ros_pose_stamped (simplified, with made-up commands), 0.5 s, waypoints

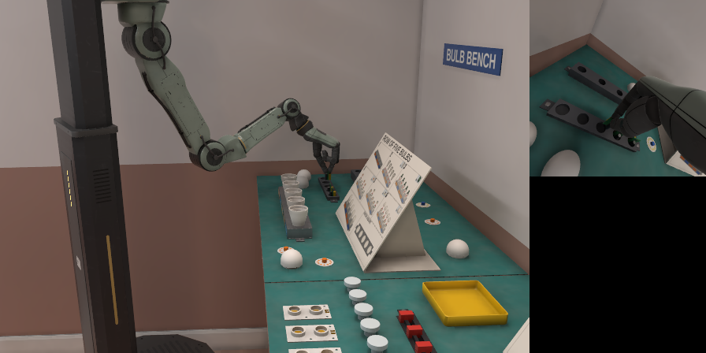R 707 -58 83, 6 -5 -100, 80 -59 8, 0, tips 19 48 148, 23 64 150, 8 52 81, -14 49 72. Base. Camera -460 -1529 593, 50 82 -28, 85 -53 -2
pose: {position: {x: 0.7069, y: -0.0579, z: 0.0829}, orientation: {x: 0.892, y: 0.450, z: 0.018, w: 0.037}}
gripper: {position: 0.0000}
thumb: {thumb_x: 0.0194, thumb_y: 0.0483, thumb_z: 0.1481}
index: {index_x: 0.0226, index_y: 0.0637, index_z: 0.1498}
middle: {middle_x: 0.0083, middle_y: 0.0517, middle_z: 0.0812}
ring: {ring_x: -0.0135, ring_y: 0.0491, ring_z: 0.0723}
base: {forward: 0.0000, left: 0.0000, turn_left: 0.000}

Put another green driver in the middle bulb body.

pose: {position: {x: 0.6171, y: -0.1082, z: 0.1329}, orientation: {x: 0.894, y: 0.447, z: 0.014, w: 0.030}}
gripper: {position: 0.0003}
thumb: {thumb_x: 0.0204, thumb_y: 0.0576, thumb_z: 0.1452}
index: {index_x: 0.0242, index_y: 0.0538, index_z: 0.1462}
middle: {middle_x: 0.0083, middle_y: 0.0528, middle_z: 0.0769}
ring: {ring_x: -0.0135, ring_y: 0.0501, ring_z: 0.0691}
base: {forward: 0.0000, left: 0.0000, turn_left: 0.001}
